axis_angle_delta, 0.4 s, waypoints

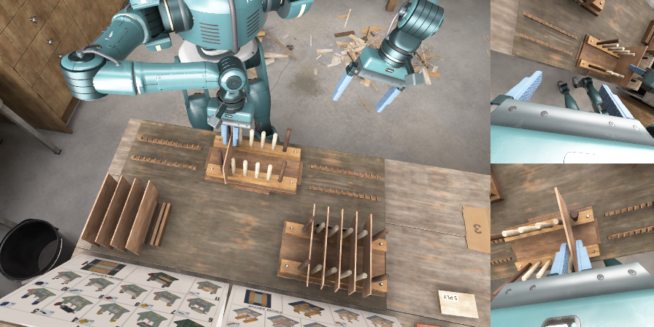R 421 -101 148, 21 -13 -97, -50 -87 0, 16. L 489 211 275, 9 -33 -94, -39 -88 27, 110. Base. Camera 841 -198 874, -42 14 -90, 32 95 0

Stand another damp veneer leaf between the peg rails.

right position: 0.6 -1.2 5.5; rotation: 0.46 -0.85 0.26 0.1; gripper: 2.6
left position: 0.0 0.0 0.0
base: 0.0 0.0 0.0
